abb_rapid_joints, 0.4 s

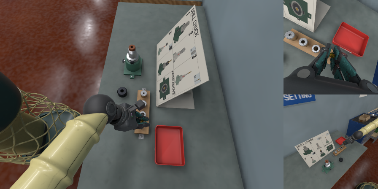R joints 123 47 50 119 70 56 77, 760 -204 106, 51 1 -86, 1 -100 0, 11. Torso joints 610. Camera 729 -357 668, 8 44 -89, 99 -15 1
MoveAbsJ [122.7,47.0,50.3,119.0,70.3,55.9,77.0], vmax, fine, tool0;
g_MoveTo 10.7;
Set_torso [610.1];

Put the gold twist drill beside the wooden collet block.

MoveAbsJ [122.0,46.9,50.0,119.1,69.1,55.5,77.9], vmax, fine, tool0;
g_MoveTo 0.1;
